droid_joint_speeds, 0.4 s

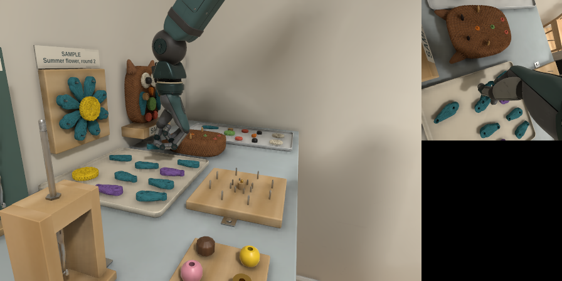R joints -15 60 79 40 144, 646 160 54, 38 46 -80, -51 -62 -60, 0, tips 45 53 117, 21 42 63, 5 39 110. Torso joints 717. Base. Camera 155 565 259, 60 -75 -29, -78 -63 3

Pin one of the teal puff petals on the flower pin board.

[0.05, -0.25, 0.57, -0.30, -1.64, 1.00, 0.000, 0.000, 0.000, 0.000, 0.000, 0.000, 0.000, 0.003, 0.000, 0.000, 0.000, 0.000, 0.000]
